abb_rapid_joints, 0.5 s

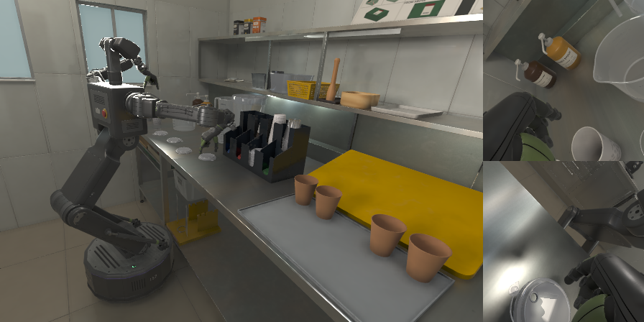R joints 85 68 -95 97 119 -103 -138, 342 -338 41, 3 16 -99, -96 26 2, 55, tips 15 -1 125, 15 95 125, 6 44 75, -10 40 66, -22 40 59. L joints 127 74 -99 93 85 -81 10, 487 451 297, 3 17 -99, -100 9 -1, 69, tips 15 12 123, 15 -101 125, 6 -43 74, -9 -41 66, -21 -39 59. Torso joints 389. Base. Camera -588 -1341 512, 72 59 -36, 65 -76 6
T_ROB_R: MoveAbsJ [84.8,67.9,-94.6,96.5,119.3,-102.8,-137.7], vmax, fine, tool0;
T_ROB_R: g_MoveTo 55.5;
T_ROB_R: Set_thumb [14.9,-1.4,124.7];
T_ROB_R: Set_index [14.8,94.5,125.2];
T_ROB_R: Set_middle [6.2,43.7,74.7];
T_ROB_R: Set_ring [-9.5,40.3,66.1];
T_ROB_R: Set_little [-21.6,39.5,59.1];
T_ROB_L: MoveAbsJ [126.9,73.9,-98.6,93.1,84.6,-81.4,10.0], vmax, fine, tool0;
T_ROB_L: g_MoveTo 68.9;
T_ROB_L: Set_thumb [15.2,11.8,123.1];
T_ROB_L: Set_index [15.1,-100.8,125.2];
T_ROB_L: Set_middle [6.0,-43.4,73.9];
T_ROB_L: Set_ring [-9.4,-40.6,65.7];
T_ROB_L: Set_little [-21.3,-38.9,59.2];
Set_torso [388.7];
Set_base [0.0,0.0,0.0];

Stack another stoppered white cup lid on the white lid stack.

T_ROB_R: MoveAbsJ [83.9,67.0,-94.9,97.1,118.3,-102.2,-138.0], vmax, fine, tool0;
T_ROB_R: g_MoveTo 55.8;
T_ROB_R: Set_thumb [14.8,-1.7,124.7];
T_ROB_R: Set_index [14.8,94.8,125.5];
T_ROB_R: Set_middle [6.2,43.7,74.2];
T_ROB_R: Set_ring [-9.5,40.6,65.6];
T_ROB_R: Set_little [-21.4,39.6,59.1];
T_ROB_L: g_MoveTo 69.1;
T_ROB_L: Set_thumb [15.1,12.0,123.5];
T_ROB_L: Set_index [15.0,-105.0,123.5];
T_ROB_L: Set_middle [6.0,-43.7,73.7];
T_ROB_L: Set_ring [-9.5,-39.8,65.2];
T_ROB_L: Set_little [-20.7,-39.1,58.7];
